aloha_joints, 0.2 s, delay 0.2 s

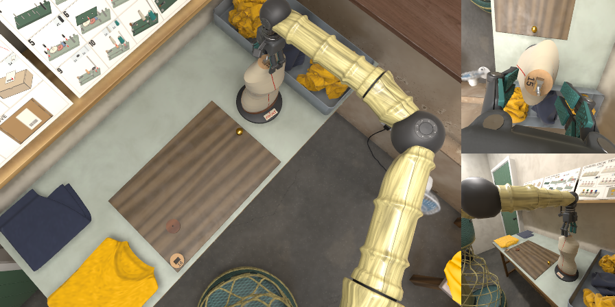R joints 98 50 78 73 97 86 -79, 887 -460 372, 0 0 -100, 98 19 0, 80. Torso joints 821. Base. Camera 375 -90 1452, 24 -11 -97, -43 -90 -1
[1.712, 0.881, 1.362, 1.268, 1.685, 1.500, -1.384, 0.71, 0.821, 0.000, 0.000, 0.000]

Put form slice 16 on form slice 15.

[1.756, 0.896, 1.393, 1.363, 1.709, 1.563, -1.300, 0.71, 0.823, 0.000, 0.000, 0.000]
